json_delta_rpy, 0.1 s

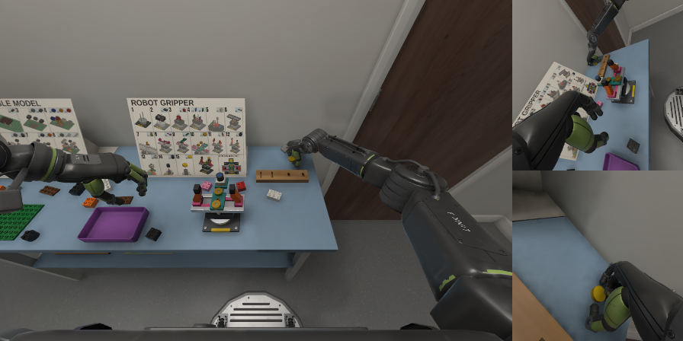R 675 -159 815, 1 -1 -100, 96 27 0, 25, tips 17 19 106, 17 74 107, 6 44 75, -10 40 67, -22 40 60. L 341 301 1039, 1 0 -100, -63 77 0, 31, tips 15 -24 124, 23 -70 125, 6 -70 125, -10 -41 66, -21 -39 60. Base. Head 0 49. Camera 101 2 1403, 66 0 -75, 0 -100 0

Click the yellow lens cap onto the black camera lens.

{}
